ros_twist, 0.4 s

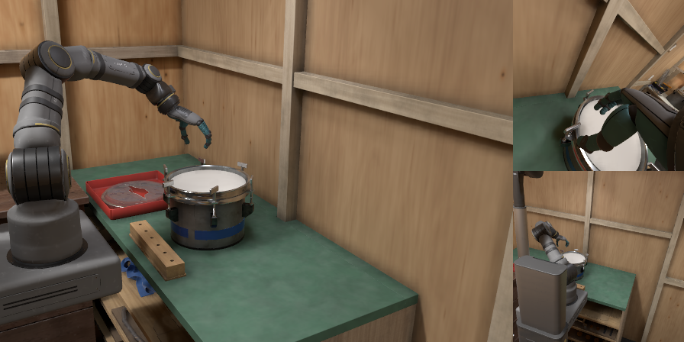R 513 263 230, 25 10 -96, 53 -85 5, 53, tips 16 6 104, 20 71 105, 5 73 104. Base. Camera -92 -998 618, 51 80 -32, 85 -53 2

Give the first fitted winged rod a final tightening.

twist: {linear: {x: -0.108, y: -0.063, z: 0.106}, angular: {x: 0.00, y: 0.00, z: 0.00}}
gripper: {position: 0.053}
thumb: {thumb_x: -0.003, thumb_y: 0.003, thumb_z: 0.002}
index: {index_x: 0.000, index_y: 0.000, index_z: 0.000}
middle: {middle_x: 0.000, middle_y: 0.000, middle_z: 0.000}
cmd_vel: {linear: {x: 0.000, y: 0.000}, angular: {z: 0.000}}
